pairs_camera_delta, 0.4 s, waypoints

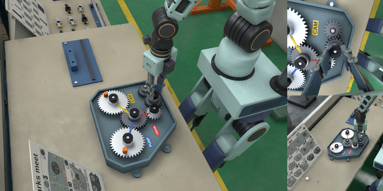R 39 -16 980, -7 65 76, 71 -50 49, 32. Base. Camera 828, 7 -65 -75

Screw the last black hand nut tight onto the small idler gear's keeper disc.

position x=+0 y=+0 z=+0 rotation rx=-0.1 ry=-0.1 rz=+0.0 grip=-14
